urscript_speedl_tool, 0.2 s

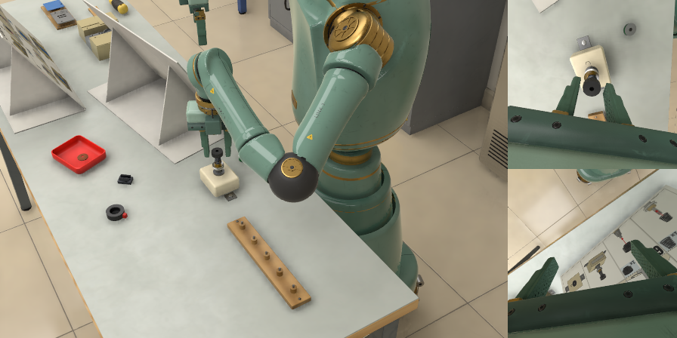R -166 842 1548, 0 100 0, 16 0 -99, 110. L -112 932 1162, 0 100 1, 100 0 0, 35. Base. Camera 1032, -2 65 76, 100 3 0

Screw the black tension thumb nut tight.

speedl(in_tool([0.000, 0.000, 0.000, 0.00, 0.00, 0.00]), a=5) # right
rq_move(0) # right
speedl(in_tool([0.001, -0.003, -0.003, 0.01, 0.00, -1.87]), a=5) # left
rq_move(173) # left
set_base([0.000, 0.000, 0.00])
